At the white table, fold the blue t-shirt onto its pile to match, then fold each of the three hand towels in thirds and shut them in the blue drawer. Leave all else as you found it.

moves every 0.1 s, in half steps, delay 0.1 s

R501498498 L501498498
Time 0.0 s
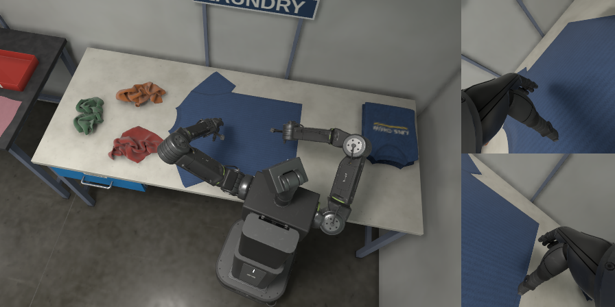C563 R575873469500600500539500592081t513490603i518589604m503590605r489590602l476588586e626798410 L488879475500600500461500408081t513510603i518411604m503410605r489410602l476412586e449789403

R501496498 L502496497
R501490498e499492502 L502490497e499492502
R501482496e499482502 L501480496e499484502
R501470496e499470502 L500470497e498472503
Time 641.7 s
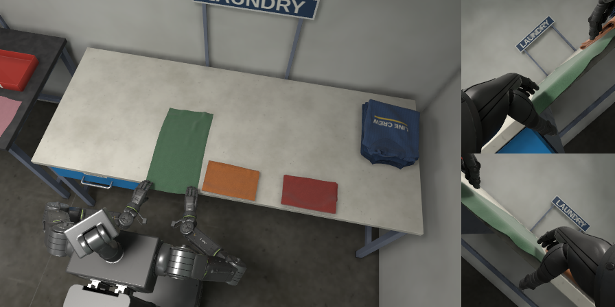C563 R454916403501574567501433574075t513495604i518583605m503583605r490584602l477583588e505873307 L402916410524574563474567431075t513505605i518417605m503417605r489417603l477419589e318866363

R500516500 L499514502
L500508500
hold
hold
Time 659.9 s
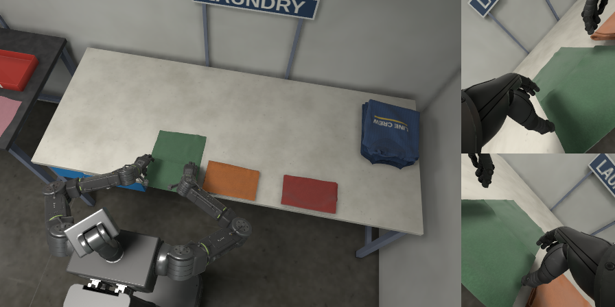C563 R453892420501598520502480598066t512500604i518579606m504579605r489579602l477579590e510855341 L405892430507598519465520408066t512500605i518421605m503422605r489421602l477421590e321851380

R483506415544500501500t500497500i500503500m500503500r500503500l499504498 L483506415540502483500t500503500i500498500m500497500r500497500l500497499
R483506415544500501500m500503500r500503500 L482506414540500483500i500498500l500498499
R483506415546500499500t500498500i500502500l499503498 L482506414542500484500t500503500i500497500m500497500r500497500l500498499
R483506420541500498500 L484506418539500484500i500498500
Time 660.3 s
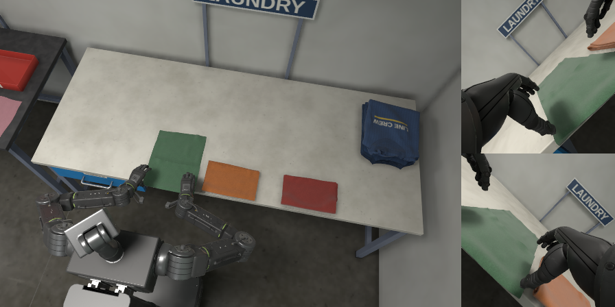C563 R451893406501589546502454589074t512496604i518582606m503582605r489583602l477580590e514861324 L402892416516589543468546417073t512504604i518418605m503418605r489417602l477418589e312858367

R487504440531500498500 L489504442528500489500
L494502465
L497502488507500498500
hold
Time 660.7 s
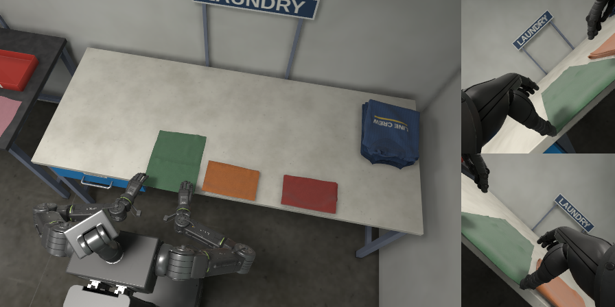C563 R449893399501582557502443582075t512496604i518583606m503583605r489583602l477580590e514864317 L401893409520582553471557423075t512505604i518417605m503417605r489416602l477417588e310861361

hold
hold
R502516501503498500500 L499516502504500498500
R504536505507498500500 L498534506507500498500e505508496
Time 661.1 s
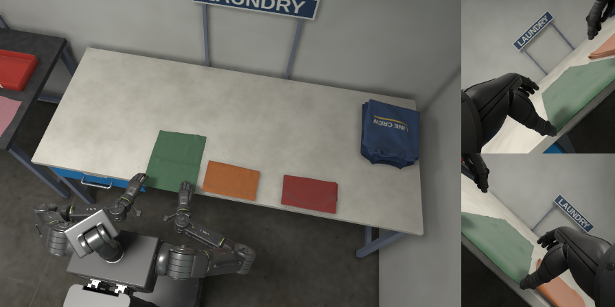C563 R449893399501582558502442582075t512496604i518583606m503583605r489583602l477580590e514864317 L401893409521582554471558424075t512505604i518417605m503417605r489416602l477417588e309861360

R506550509510500500500 L498550509510500497500e508512493
R507556510510500500500 L497554510510500497500
R507556510511500498500 L497556510511500496500
R507556510511500498500e484516498 L497556510511500496500
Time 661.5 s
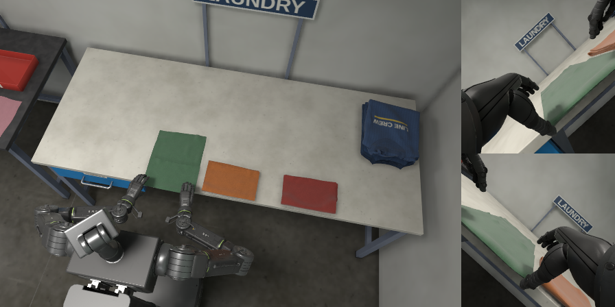C563 R450901401501579561501439579075t512496604i518583606m503583605r489583602l477580590e513866315 L400900411522579558472562426075t512505604i518417605m503417605r489416602l477417588e310863359

R507556510513500500500e483516500 L497556510511500496500
R507554510510500500500 L497556510510500497500
R506546509507500500500 L500546507
R504536505 L499536504
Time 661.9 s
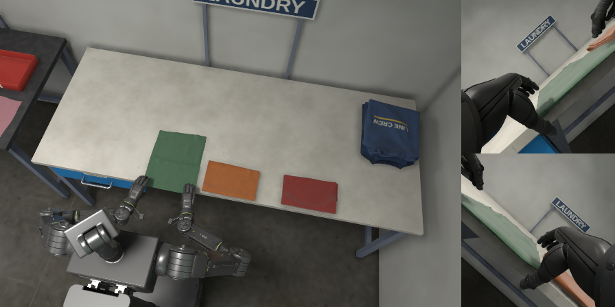C563 R451909404501575566501434575075t512496604i518583606m503583605r489583602l477580590e510868315 L400909413523575562473566430075t512505604i518417605m503417605r489416602l477417588e313866357

R502528504 L500528503
R500524503 L500524503
R500522503 L500522503
R500522503 L499522502
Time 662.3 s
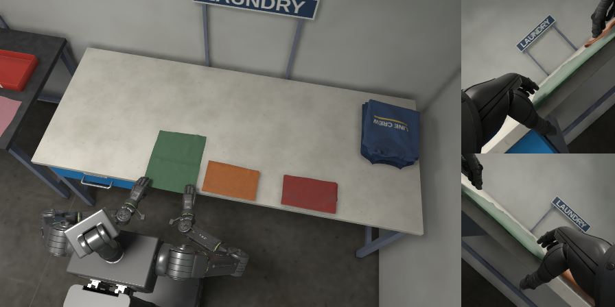C563 R452914405501574567501433574075t512496604i518583606m503583605r489583602l477580590e508870315 L400914414524574563473567431075t512505604i518417605m503417605r489416602l477417588e315868357

R500522503 L499522502
R502520501 L502520501
R500514500 L502514501
hold
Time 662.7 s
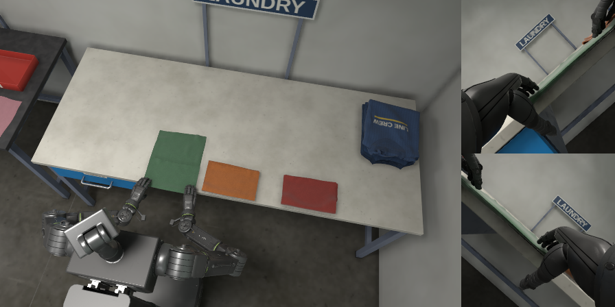C563 R452918405501574567501433574075t512496604i518583605m504583605r489583602l477580590e506872315 L400918414524574563473567431076t512505604i518417605m503417605r489416602l477417588e316870356

hold
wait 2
Lm501501500
R501502498504500501500t500501500i500498500m500499500 L498502499504500498500t501499500i500502500m500502500r500501500
R500504497513500500500 L498504499512500494500m500502500
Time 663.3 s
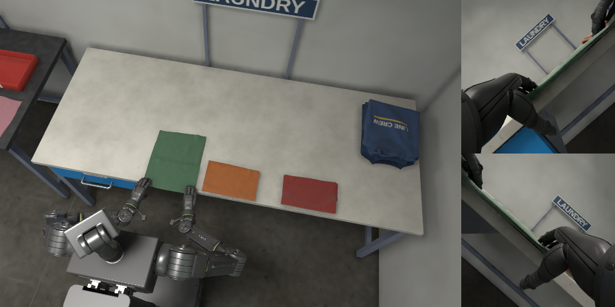C563 R452918405501574567501433574076t512496604i518584605m503584605r489583602l477580590e506872315 L400918414524574563473567431076t512505604i518416605m503416605r489416602l477417588e316870356

R500508497523500500500t500503500i500499500r500496500l499500500 L500506497522500491500t500498500i500503500r500504500l500503501
R498508496527500500500t500501500i500498500m500498500r500499500l500502499 L500508497526500489500t500499500i500502500r500501500l500501500
R498508496528500499500t500502500m500499500r500496500l500499500 L502508497527500490500t500497501i500504501r500504500l500502501e522516497
R498508496528500499500t500499500i500497500m500497500r500499500l500502499 L502508497527500490500t500499500i500501501m500502500r501500500
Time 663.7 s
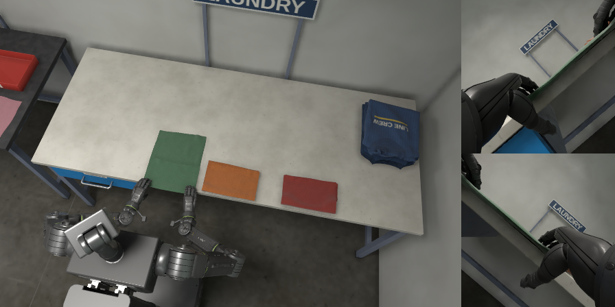C563 R452919405501567574501426567073t512498604i518583605m503583605r489582602l477579590e504873314 L400919415526567569476574437073t513503605i518418605m503417605r489418602l477419589e318871355

R497508498528500499500t500502500m500499500r500497500l500501500 L502506497527500490500t500498500i500504500m500501500r500504500l500503501
R498508496530500500500t500501500i500497500m500497500r500499500l499503499 L502506497527500488500t500491501i499507501m500503501r500505500l500504502
R498508496530500500500t500502500m500499500r500497500l499500500 L501506498527500488500t500501500i500501500m500501500r500502500l500500501
R498508496530500500500t501500500m500497501r500499500l500501500 L501508498528500489500t500493500i500504501m500504500r500504500l500502501e532522484
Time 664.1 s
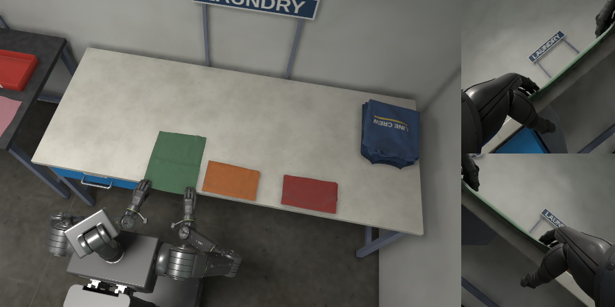C563 R452920405502555584501416555070t512499605i518581605m504582605r489580602l477580590e500876315 L401920415529555578480584449067t513499605i518421605m503419605r489421602l477421590e322874354

R497506498530500500500t500501500i500497501m500497501 L501508498527500490500t500503499i500501500m500502500r500499500l500499499e534526478
R497506498528500499500m500496500r500499500 L501508498527500490500t500497500i500504500m500502500r500503500l500502501e538528473
R497506498524500498500i500497501e464518505 L501508496522500491500t500504499i500500499r500498500l500497499e532524477
R498504499516500499500m500497500
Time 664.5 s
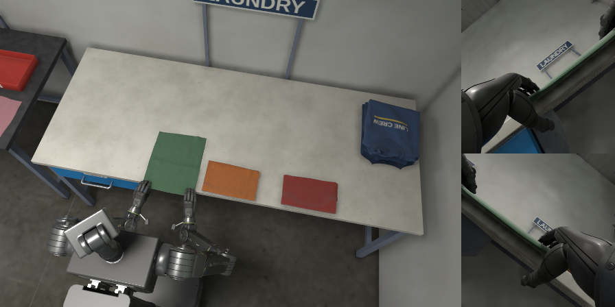C563 R451921405501540592501408540067t513500605i518580605m503580606r489580602l477579590e495878317 L401920415532540586486592463063t513497605i518422606m503420605r489422602l477423591e327878352

Ri500497500 L500502497507500498500i500499500
R500500497
Rm500497500
Lm500502500
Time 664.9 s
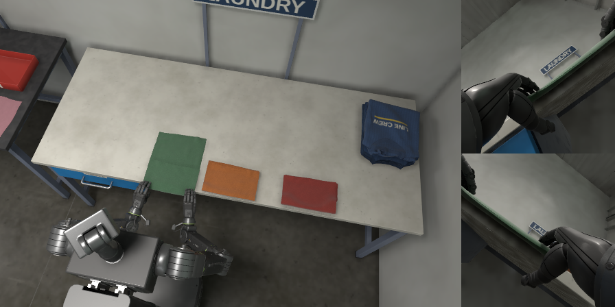C563 R451921405501534594501406534066t513500605i518579605m504579605r489579602l477579590e492880317 L401921415533534588488594468067t513500604i518421605m503420605r489420602l477420590e330880350

Li500501500
hold
R499500504506500499500 L503498502504500498500
R498498513516500499500e471512508 L507498510514500495500e529512494
R498496519523500500500t500503500m500499500r500495500l500497501e455516514 L511496516522500491500t500497500i500502500m500501500r500505500l500504502e546518492
R498496519528500499500t500511501i500494501m500497500r500493500l500495502e444520515 L507496518526500489500t500491501i500505501m500502500r500507500l500506502e557520490
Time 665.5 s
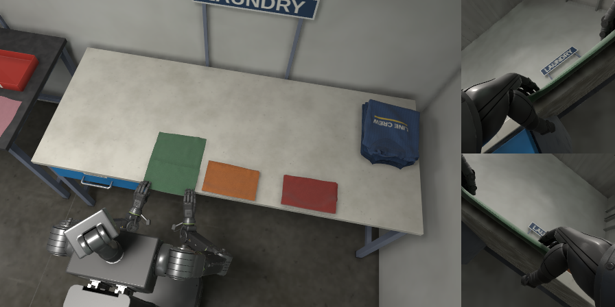C563 R451921406502531595500405531065t513500605i518578605m503578605r489579602l477579590e491880318 L402920415534532589489595471066t513500604i518421605m503421605r489420602l477420590e331880350

R502494514526500499500t500503500i500496500m500496500r500497500l500498501e452514514 L505496514523500490500t500496500i500504500m500504500r500504500l500503501e549516491
R501494508t500508500i500495500m500497500r500496500l500498500e468510506 L502494507t500491500i500505500r500504500l500503501e532512491
R500492503t500498500i500500499r500498500l500499500e485506496 L502492501t500500499i500501500m500502500r500502500e513508490
R500492500t500500499i500499500m500499500r500496500l500498500e494504491 L501492498503500500500t500498500i500502500m500501500r500503500l500503500e501504488
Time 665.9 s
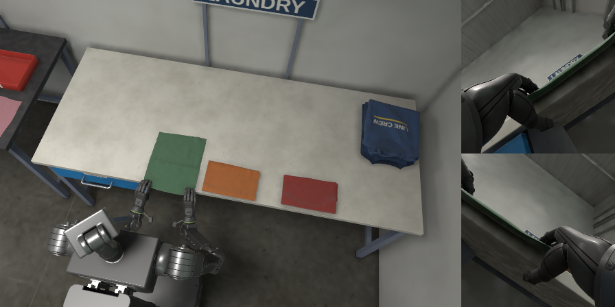C563 R451920409501518598500402518054t513507605i518573606m504575605r489574602l477575592e483883319 L403920418535518592494598483055t513493605i518426605m503425605r489426602l477425591e339883349

R500492497t500508499i500495500m500496500r500495500l500496500e498504486 L498492496t500491500i500506500m500504500r500505500l500505500e497504488
R499492494t500499500i500497500m500498500r500498500l500498500e499504484 L498492493t500498500i500502500m500502500r500502500l500501500e495504486
R499490492t500503500i500495500m500495500r500497500l500497500e502502484 L496490492t500498500i500504500m500505500r500504500l500502500e492504484
R498488489m500495500 L497488490i500503500m500505500l500502500e492502481
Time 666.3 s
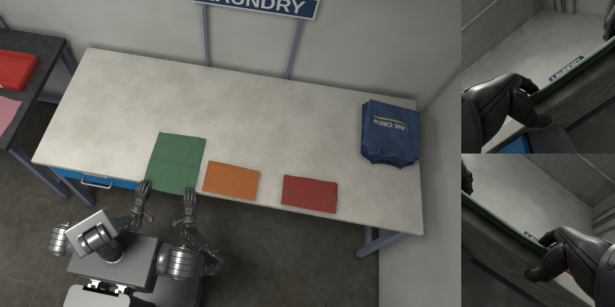C563 R451919409501517599500401517047t513511604i518570605m504572605r489569602l477570592e482884318 L403918418535517592494598484045t513487604i518430605m503428605r489431602l477429592e338883346

R498488489t500504500i500495500m500495500r500495500l500496500 L497488490t500497500i500505500m500505500r500505500l500504500e490502483
R498486489t500501500i500499500m500498500 L498486489i500504500m500505500r500503500l500503500
R499486492t500509499i500495499m500498499r500495500l500495500 L497486490t500496500i500505500m500505500r500504500l500504500
R498486493t500501500i500498500m500498500r500498500l500499500 L499486492t500497500m500505500
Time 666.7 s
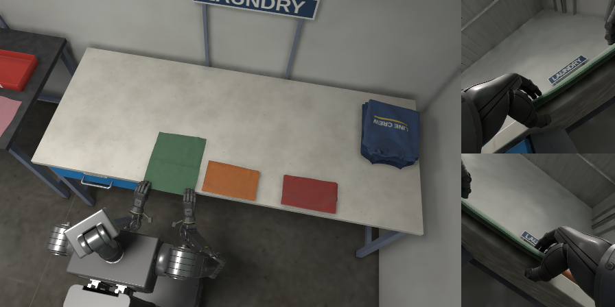C563 R451917407501517599500401517041t513513605i518566605m504567605r489565602l477567592e484884315 L402917417535517592494598484039t513486604i518435605m503433605r489435602l477433592e337884344

R499488494t500504500i500496500m500495500r500496500l500496500 L499488494t500493499i500504499m500502499r500505500l500505500
R501488496t500503500i500496500 L498488496t500499500i500502500m500502500r500502500l500501500
R501488496t500504500i500496500m500495500r500495500l500496500 L500488497t500497500i500505500m500504500r500505500l500504500
R500488497t500504500i500496500m500495500l500496500 L500488497t500497500l500504500
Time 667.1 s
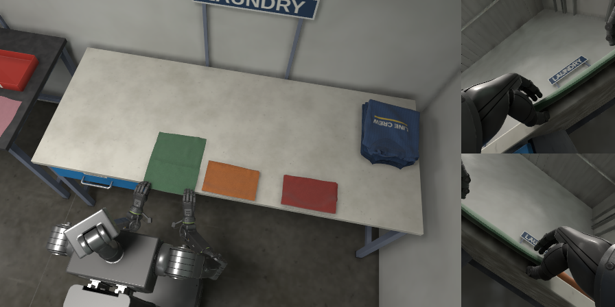C563 R451915407501517599500401517032t513517604i518561605m504562605r489561602l477562592e485883314 L402915416535517592494598484030t513481604i518440605m503438605r489439602l477437592e335883343

R498490496t500504500i500496500m500495500r500495500l500496500 L500490497i500505500m500505500r500505500
R498492496t500504500i500496500m500495500l500496500 L498490496t500496500m500505500l500504500
R499492494t500504500i500496500m500495500r500495500l500495500 L499492494i500505500m500504500r500505500l500505500
R499492494t500504500i500496500m500495500 L499492494t500497500m500505500
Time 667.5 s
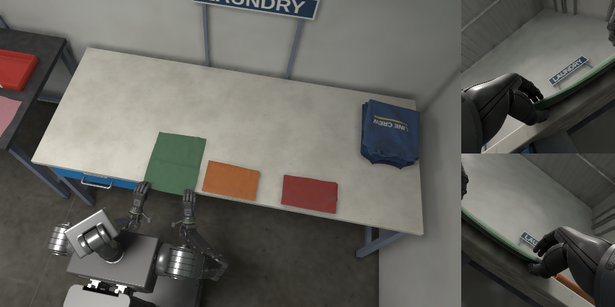C563 R451913406501517599500401517022t513522604i518556605m504556605r489555602l477558592e486883313 L402913416535517592494598484021t513478604i518445605m503444605r489444602l477442592e334883343

R499492494i500498500m500499500r500497500l500497500 L499492494t500497500
Rt501508498i500496499m500498499r500496500l500495500 Lt500499500m500501500r500502500l500502500
R500496497t500501500i500499500m500499500r501500500l500500499 Lt501488497i500507498m500502499r500505500l500506500
Rt500506498i500497499m500498499r500497500l500497500 Lt502478492i499513496m500505498r500505500l500506500
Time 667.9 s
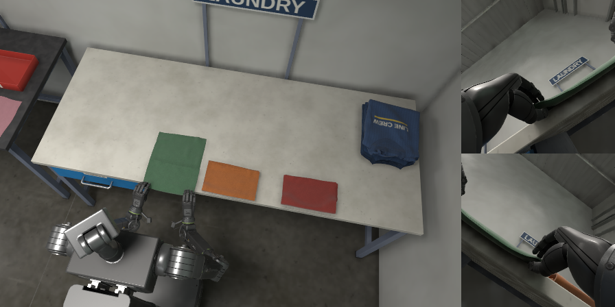C563 R450912406501517599500401517013t513527604i518552605m504553605r489551602l477553592e487883312 L402912415535517592494598484014t513475604i518449605m503448605r489448602l477446592e333883342

Rt501515494i500492497m500495498r500497500 Lt503474488i499515494m500507497r500504500
Rt503525488i499487495m500493497l500497500 Lm500506498r500503500l500503500
R500498497 L498498496t503478489i500514494m500505498
Rr500499500l500499500 Li500515494r500502500l500502500
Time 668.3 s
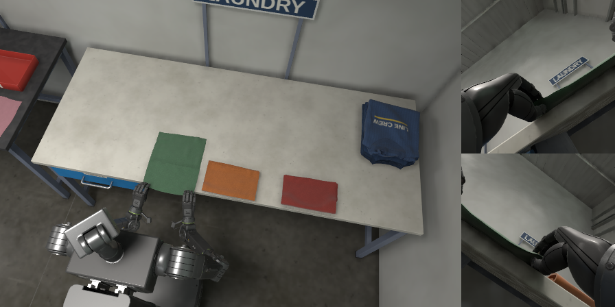C563 R450912406501517599500401517003t513534602i517550604m504549603r490548602l477550592e487883312 L402912415535517592494598484002t513467602i517452604m503453603r489454602l477452592e333883342

Rt503520490i500487495m500495498r500499500l500499500 Lt502478489m501505498r500502500l500502500
R500498497r500498500l500498500 Lt502477489i498516494r500502500l500502500
Rt503521490i500486495m500494498 L500498500m500505499r500502500
Ll500502500
Lt502476488i497517493m500506498r500502500
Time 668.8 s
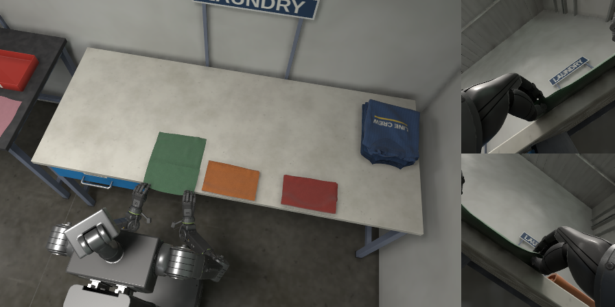C563 R450912405501517599500401517002t513535602i517550604m503548604r490546602l477547592e487883312 L402912415535517592494598484001t515467603i520453605m504454604r489457602l477455592e332883342

Rt503521489i500485494r500499500l500499500 Lm501506498r500502500l500502500
Rm501493498 Lt503475488m501506498
Li503519493
R500498497t503521489r500499500 L499498494i503519492r500501500
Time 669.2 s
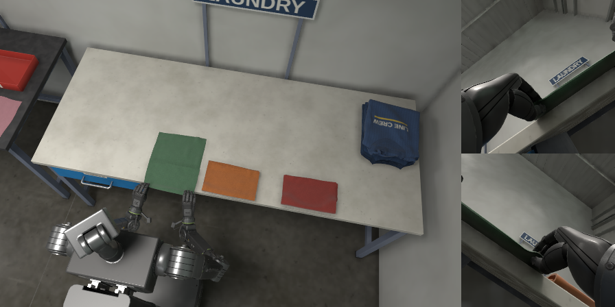C563 R450912405501517599500401517001t513535602i518550605m503548604r489545602l477546592e487883312 L402912415535517592494598484001t512467603i513452606m503455604r489459602l476457592e332883342

R496494485497500500500t503522489i498484494l500499500 L498494483497500500500t504474487m500507497l500501500
R494488471493500500500 L494488468494500501500i500520492r500502500
R491484458490500500500m500493497r500499500 L491484458492500504500
R490482453490500500500l500499500 L490482453492500504500l500501499
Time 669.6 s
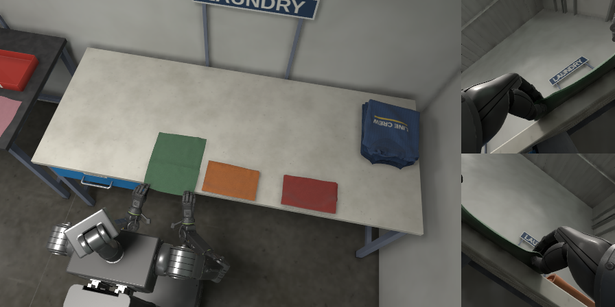C563 R450912404502518598500402518001t513535602i518550605m504547605r489544602l476546592e488883310 L401911413535519592493598483001t514467604i517453606m503455605r489460603l476458592e331883341

R490482453490500500500i499483494r500499500 L490482453492500504500t503473486m501508496
R490482453490500500500t503523488m500493497 L490482453490500503500r500501500l500501500
R489482447487500500500r500499500 L491482448489500504500
R489482442484500501500t504524488i500483493m500492497 L489482442485500506500t503472486
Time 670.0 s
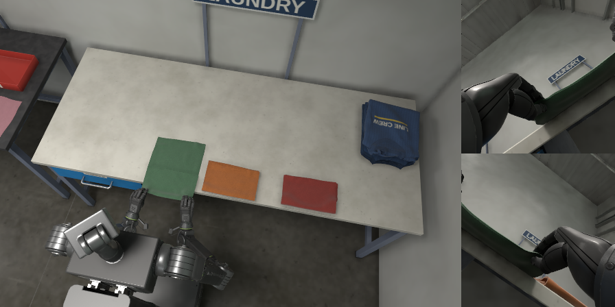C563 R449909397502524597500403524001t512535603i516550605m503547605r489543602l476545592e492881303 L400909406534524591491597478000t514468604i518453606m503455604r489461603l476459592e325881336

R487480438482500501500l501499500 L489480437482500507500i498519491
R487480438482500501500r500499500 L487480438482500507500i498520491
R487480438482500501500t505525487 L487482438482500507500m501508497l500501500
R487480438482500501500l500499500 L487482438482502507500
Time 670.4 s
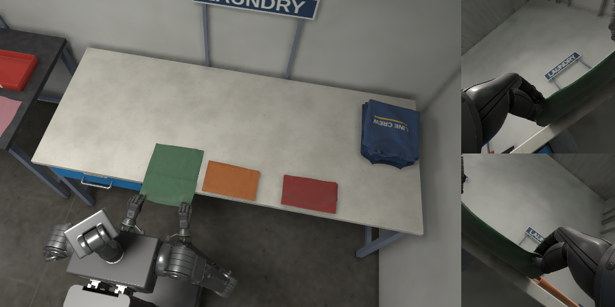C563 R447907387502534594501406534001t512534603i515549605m503546605r489542602l477544592e496878295 L398906396533534588488594468000t514467604i519454606m503456604r489461603l477460592e318879329

R487482438482500501500 L487482438482500507500
R489480442480500500500 L490480443482500507500t503471485
R494472468480500500500 L494470468482500507500
R500460500480500500500 L500460500481500508500
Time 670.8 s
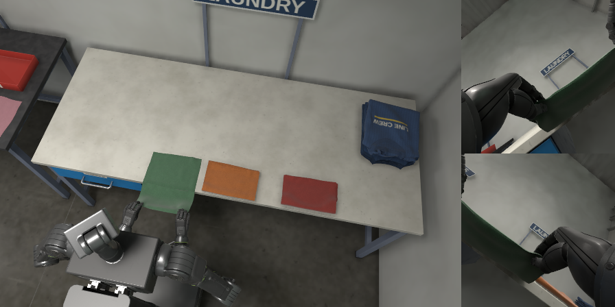C563 R445904377502544590501410544001t512534603i515549605m503546605r489542602l477543592e499875287 L396904386532544584484590459000t514468604i518454606m502456605r489461603l476460592e312875323

R505452526480500500500i502483493 L504452525481500508500
R507448538480500500500 L508448536480500507500
R507448538480498500500 L508446539481500506500
R507446538480500500500m501492496 L510446537482500507500
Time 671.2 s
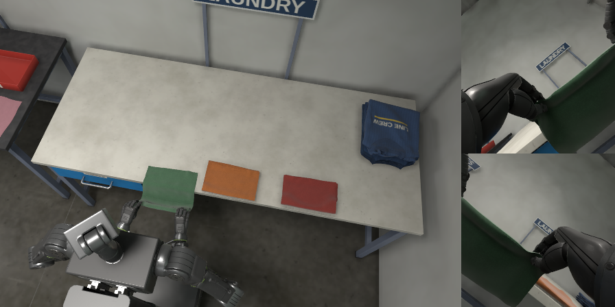C563 R446897379502555583501417555001t513534603i517549605m503546605r489542602l477543592e502872285 L397897389529555578480583448000t514468604i518454606m502457605r489461603l476460592e309873322

R508450539479500502500i499483493 L508450539481500508500
R508454543479500502500 L509456542478500509500
R508460546476500502500 L511460546478502509500
R508462546476498502500t504526487r500499500 L511462546477502508500
